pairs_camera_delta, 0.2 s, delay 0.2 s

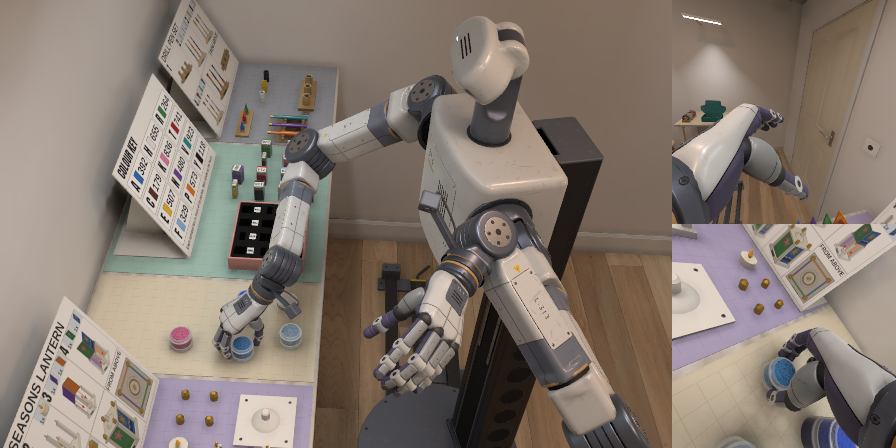R -208 270 1696, -4 73 68, -89 28 -35, 51, tips 15 13 125, 24 80 126, 6 79 126, -10 40 66, -22 39 59. L 54 163 982, -78 62 12, -10 -31 95, 96, tips 15 12 123, 21 -106 124, 4 -106 125, -13 -107 122, -28 -104 102. Base. Camera 2192, 3 -73 -69

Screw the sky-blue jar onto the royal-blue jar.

R: position x=+0 y=-1 z=-1 rotation rx=+0.5 ry=-1.1 rz=-1.0 grip=-21 thumb thumb_x=+0 thumb_y=+13 thumb_z=-2 index index_x=-1 index_y=-9 index_z=-1 middle middle_x=+0 middle_y=-9 middle_z=-1 ring ring_x=+0 ring_y=+0 ring_z=-1 little little_x=+1 little_y=+0 little_z=-1 | base forward=+0 left=+0 turn_left=+0.0
